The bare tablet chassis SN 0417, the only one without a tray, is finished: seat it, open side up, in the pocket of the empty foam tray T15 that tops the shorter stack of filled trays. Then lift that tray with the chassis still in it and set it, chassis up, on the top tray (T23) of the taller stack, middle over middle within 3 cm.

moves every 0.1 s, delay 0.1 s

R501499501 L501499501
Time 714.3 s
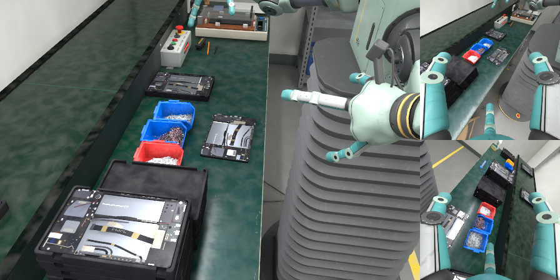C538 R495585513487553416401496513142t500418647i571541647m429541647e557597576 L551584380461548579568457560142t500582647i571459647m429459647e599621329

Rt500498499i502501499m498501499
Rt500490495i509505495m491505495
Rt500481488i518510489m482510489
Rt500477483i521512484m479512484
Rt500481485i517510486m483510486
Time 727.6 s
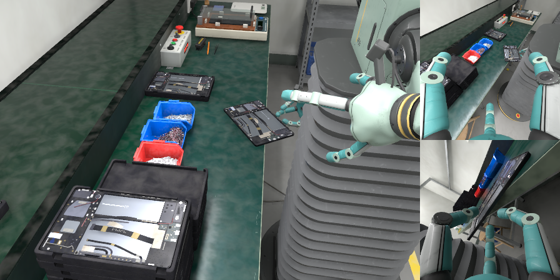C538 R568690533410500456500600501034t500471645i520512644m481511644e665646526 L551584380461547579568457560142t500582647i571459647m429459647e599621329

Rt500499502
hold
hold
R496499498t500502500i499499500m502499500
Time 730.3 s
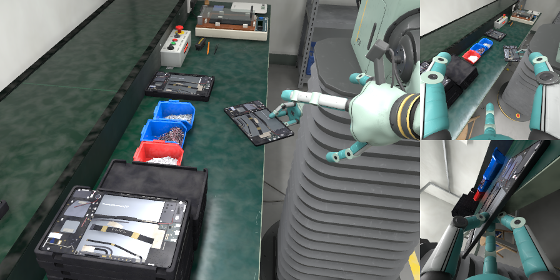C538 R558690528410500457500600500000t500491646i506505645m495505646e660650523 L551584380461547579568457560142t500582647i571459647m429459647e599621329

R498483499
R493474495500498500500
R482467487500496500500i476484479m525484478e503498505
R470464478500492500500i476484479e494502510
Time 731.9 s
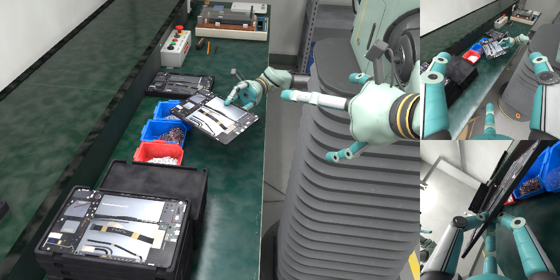C538 R511653490435500424500600500000t500491646i506505645m495505646e616656543 L551584380461548579568457560142t500582647i571459647m429459647e599621329

R454486446500479500500
R455488444500477500500
R455489442500478501500
R455490442500478501500
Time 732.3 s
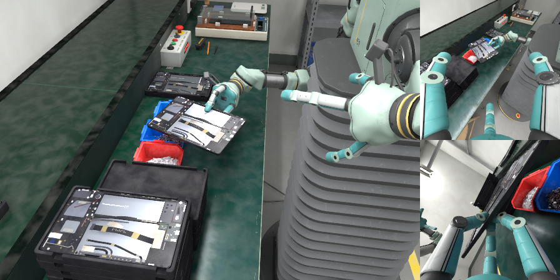C538 R496649472455500411500600500000t500491646i506505645m495505646e588653538 L550584380461548579568457560142t500582647i571459647m429459647e599621329

R456493442500480501500
R457495441500483500500
R460497443500487500500
R464498448500490500500
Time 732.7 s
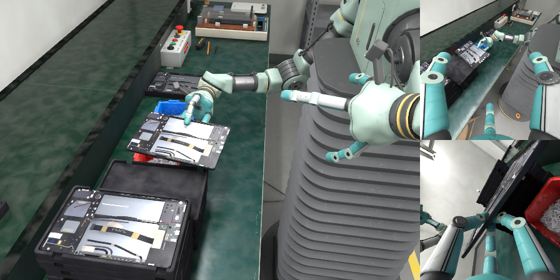C538 R482648452475500403500600500000t500491646i506505645m495505646e563643525 L550584380461548579568457560142t500582647i571459647m429459647e599621329

R468499453500491500500
R474499461500493500500
R480499469500495500500
R488499479500497500500
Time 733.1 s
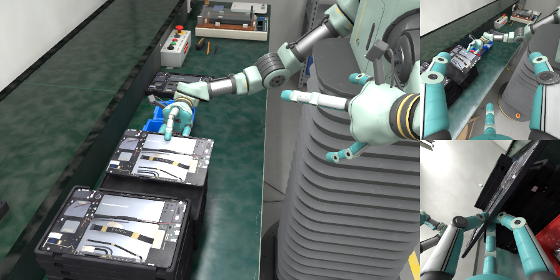C538 R472648437485500401500600500000t500491646i506505645m495505646e546629509 L550584380461548579568457560142t500582647i571459647m429459647e599621329

R495498488
hold
hold
hold
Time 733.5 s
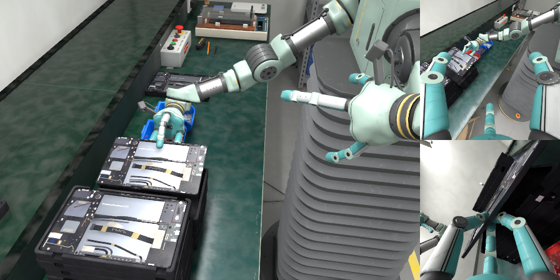C538 R469648432487500401500600500000t500491646i506505645m495505646e541622504 L551584380461547579568457560142t500582647i571459647m429459647e599621329

hold
hold
R502497501500500500500
R502496502502500500500
R503494502505500499500
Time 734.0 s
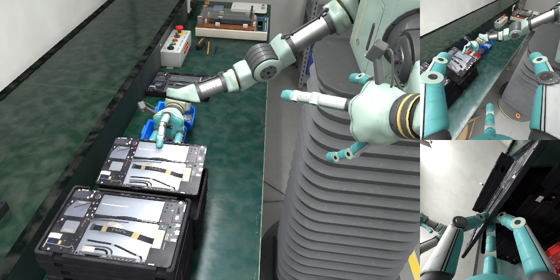C538 R469648432487501401500600501000t500491646i506505645m495505646e541622504 L551584380461547579568457560142t500582647i571459647m429459647e599621329

R503493502510500498500
R503491501513499498500
R503493501512500498500
R503495501509500499500
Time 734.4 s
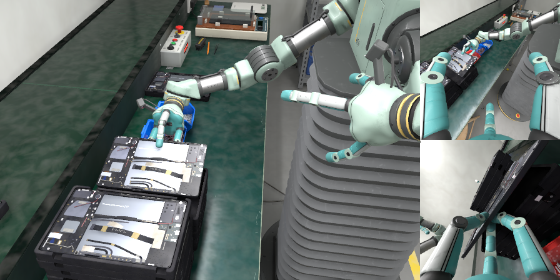C538 R469647433488512401502599512000t500491646i506505645m495505646e543625509 L551584380461548579568457560142t500582647i571459647m429459647e599621329

R503501501505500499500
R502506501
R502511501501500500500
R502515501
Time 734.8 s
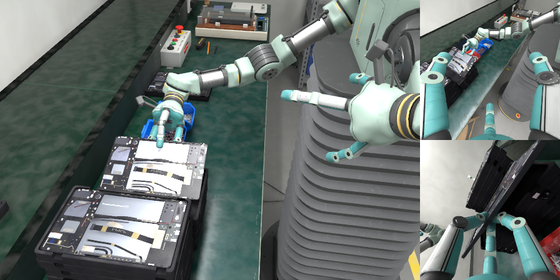C538 R469649433488519403503598519000t500491646i506505645m495505646e543625510 L551584380461547579568457560142t500582647i571459647m429459647e599621329

R502518501
R502520501
R502518501
R502515501
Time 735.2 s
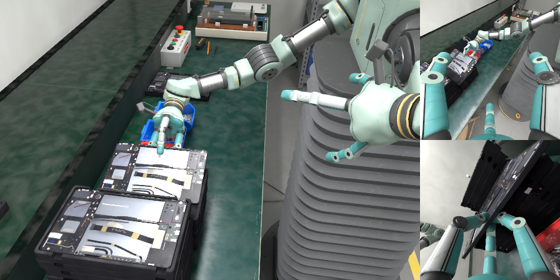C538 R469656433488519403503598519000t500492646i506505645m495505646e542624507 L551584380461548579568457560142t500582647i571459647m429459647e599621329

R502508500
hold
hold
hold
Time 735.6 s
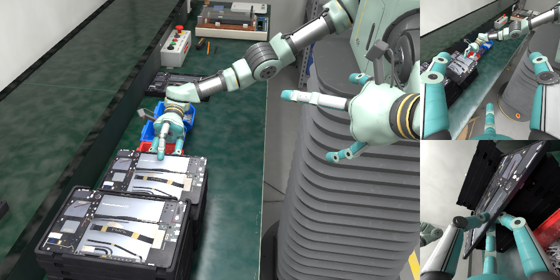C538 R469658433488518402503598518000t500492646i506505645m495505646e541622504 L551584380461547579568457560142t500582647i571459647m429459647e599621329

hold
Rt500518488i479486482m521485481
Rt500504495i494494493m506494492
Rt500487500i512505500m488505499
Rt500482501i519509502m481509501
Rt500480503
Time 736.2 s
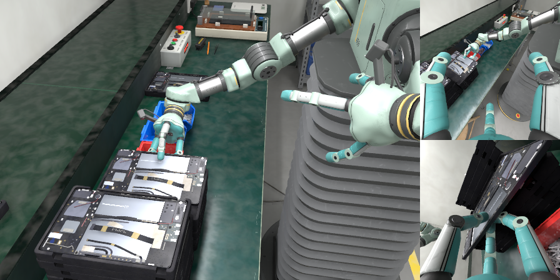C538 R469658433488519403503598519017t500481645i513508645m487508644e541621504 L551584380461547579568457560142t500582647i571459647m429459647e599621329

Rt500489501m488506502
Rt500497501
Rt500501500
hold
hold
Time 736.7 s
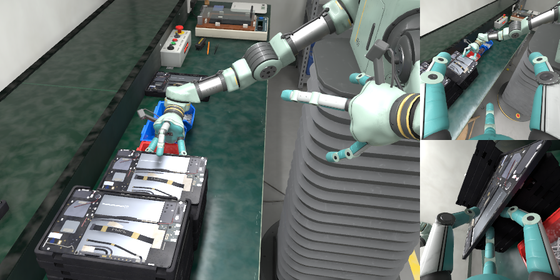C538 R469658433488519403503598519041t500472647i524514647m476514646e541622504 L551584380461547579568457560142t500582647i571459647m429459647e599621329

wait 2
R503498503
R503498506
R504498511
R505497518
R505494521
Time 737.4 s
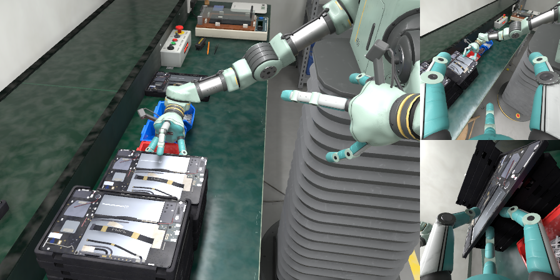C538 R470658434488519403503598519041t500472647i524514647m476514646e542624507 L551584380461547579568457560142t500582647i571459647m429459647e599621329

R505487519
R504483512
R503481504
R502484497
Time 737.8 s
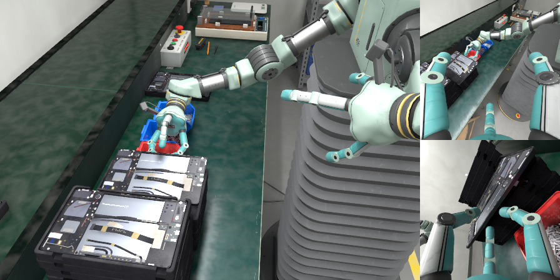C538 R470655440488519403503598519041t500472647i524514647m476514646e545627513 L551584380461548579568457560142t500582647i571459647m429459647e599621329

R501490491
R499495486
R498496482
R498497480
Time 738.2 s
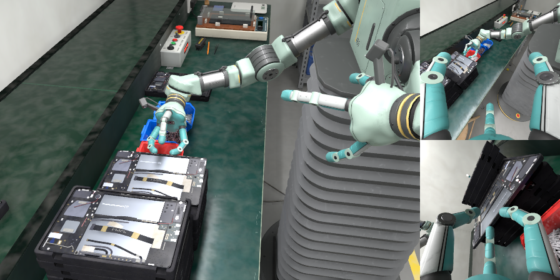C538 R470653437488519403503598519041t500472647i524514647m476514646e544626511 L551584380461547579568457560142t500582647i571459647m429459647e599621329

R499497479
R499498480
R500498483
R500496490
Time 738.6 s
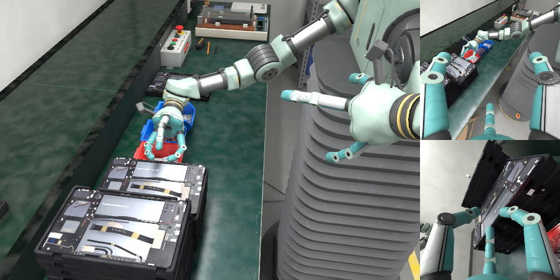C538 R469652430488519403503598519041t500472647i524514647m476514646e542623505 L551584380461547579568457560142t500582647i571459647m429459647e599621329

R501493499
R502491507
R503490512
R504491511
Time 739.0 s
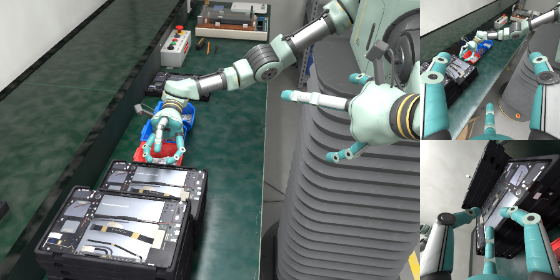C538 R469651429488519403503598519041t500472647i524514647m476514646e543624506 L551584380461547579568457560142t500582647i571459647m429459647e599621329

hold
R503496503
hold
hold
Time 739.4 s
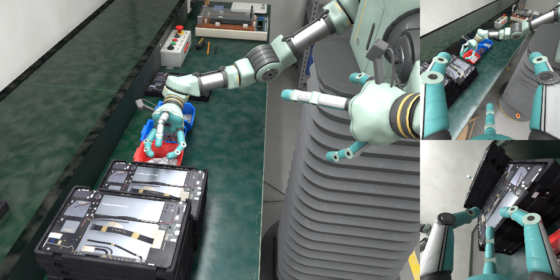C538 R469649431488519403503598519041t500472647i524514647m476514646e543625508 L551584380461548579568457560142t500582647i571459647m429459647e599621329

hold
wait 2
R502497502
R503497502
hold
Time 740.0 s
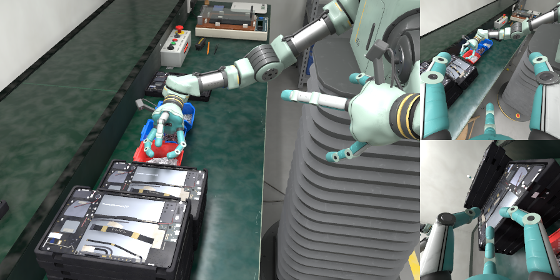C538 R469649431488519403503598519041t500472647i524514647m476514646e543625509 L551584380461547579568457560142t500582647i571459647m429459647e599621329

hold
hold
hold
R503495507 L496504504502497498500t500492500i493504500m507504500
R505491514 L490511508504494496500t500488500i489506500m511506500
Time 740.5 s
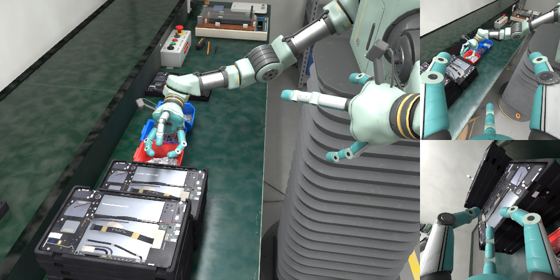C538 R470649432488519403503598519041t500472647i524514647m476514646e544626509 L551584380461547579568457560142t500582647i571459647m429459647e599621329

R508485527 L479521514507489492500t500489500i490506500m510506500
R511480537 L471530518510485489500t500491500i491505500m509505500
R513476544 L464536522513482487500t500494500i490506500m510506500
R514475547 L462539523514481486500t500495500i490506500m510506500
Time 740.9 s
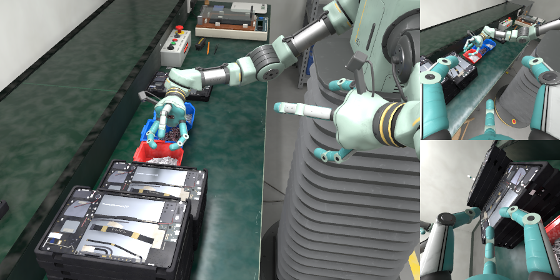C538 R471645440488519403503598519041t500472647i524514647m476514646e547629520 L543591384456545578556446563118t500567647i558467647m442467647e600629335

R514474548 L460540524514480486500t500495500i491505500m509505500e499538537
R514474548 L460541523514480486500t500493500i490506500m510506500e497536539
R514474547 L460541524514479486500t500492500i490506500m510506500e495535541
R513475545 L459541524514479485500t500492500i491505500m509505500e495533542
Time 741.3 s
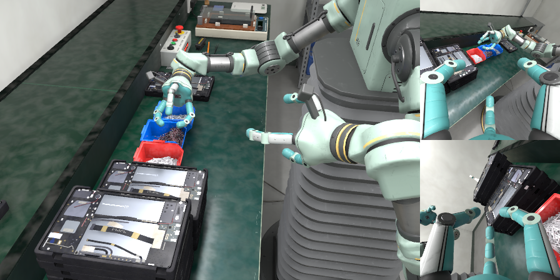C538 R475637455487519403503598519041t500472647i524514647m476514646e551630534 L529605391446540574532429562095t500560647i546473647m454474647e599641347

R511479538 L459541524514479485500t500492500i496502500m504502500e494531544
R509483529 L459540524514479485500t500491500i497501500m503501500e492529547
R506490518 L459541524514479485500t500491500i499501500e491527550
L460541524514479485500t500499500i494504499m506504499e489526552
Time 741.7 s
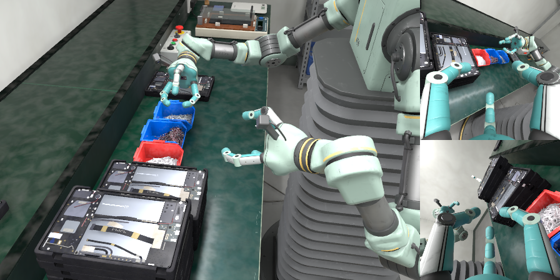C538 R478631467487519403503598519041t500472647i524514647m476514646e553629543 L515618398436538567506416554078t500550647i540477647m460477647e597651362

R502497503 L459541524513479485500t500492499i485509497m515509497e488523554
L460540523513480486500t500498500i501500500m499500500e487520555
L462538519512482487500i505497501e488516552
L466537514510484489500i508495501
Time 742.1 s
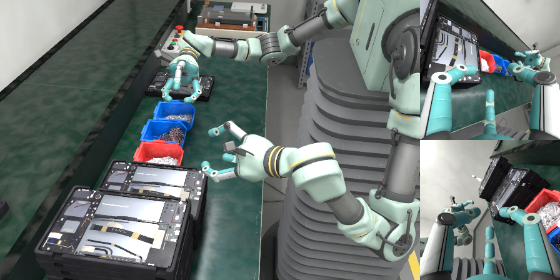C538 R478630468488519403503598519041t500472647i524514647m476514646e553629543 L502631405429540558481410539064t500544647i533481646m467481646e593657379

L471534507508487491500t500501500
L475531502506490493500
L481525499504493495500
L486518498503495497500
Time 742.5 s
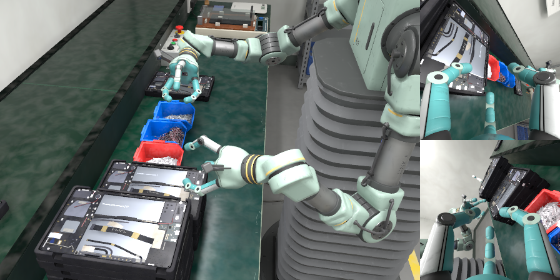C538 R479630469488519403503598519041t500472647i524514647m476514646e553629543 L492643407425542552468409526074t500545647i539478647m461478647e591660389

L492510499
hold
hold
hold
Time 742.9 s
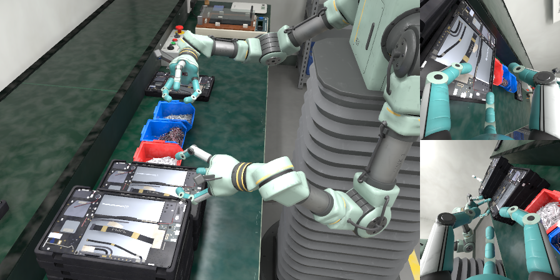C538 R479630468488519403503598519041t500472647i524514647m476514646e553629543 L488647407424542550465409523074t500545647i539477647m461478647e591660391

L501499500
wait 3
R501499500 L502498500
L502497500
R501499499
hold
hold
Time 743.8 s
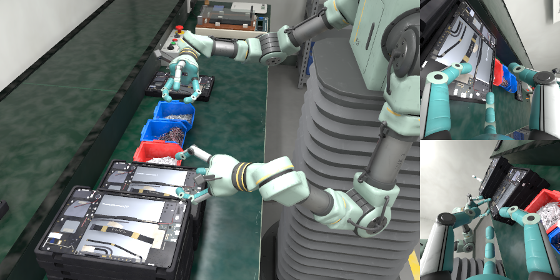C538 R478630468488519403503598519041t500472647i524514647m476514646e553629543 L489646407424542550465409523074t500545647i539477647m461478647e591660391

hold
L499503500
L498508500
L497513500e500501507
L500515500e502502508
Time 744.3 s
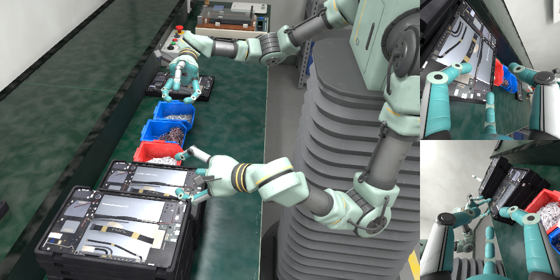C538 R478630468488519403503598519041t500472647i524514647m476514646e553629543 L488648407424542550465409523074t500545647i539477647m461478647e591660391

L507512499e507502506
L515508498e513502503
R501498501 L522503496e519501500
L526501496e522500499
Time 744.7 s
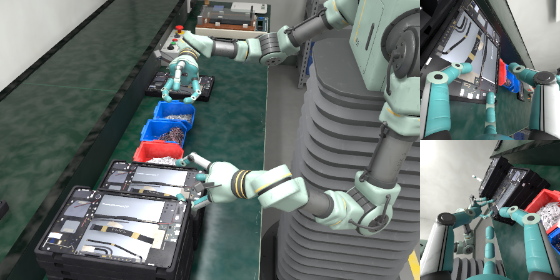C538 R478630468488519403503598519041t500472647i524514647m476514646e553629543 L490652406424542550465409523073t500545647i539479646m461480647e595661393

L529500496500500499500m500497500e524500499
L530499496i499498500m500496500e525500499
L530499496i499498500e525499499
L529500496i499498500e526499500
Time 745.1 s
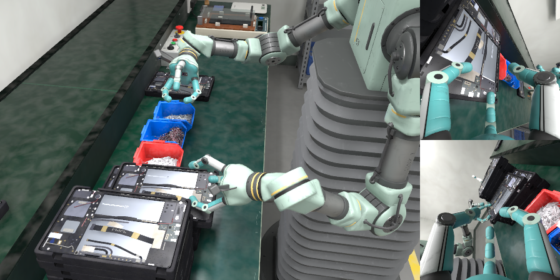C538 R478630468488519403503598519041t500472647i524514647m476514646e553629543 L499652405424542550465409523074t500545647i540479647m461479647e604661393

L529499496m500497500e526498500
L529498495500500501500i498497500m499496500e526498502
L527495495502499503500
L522493495503498505500
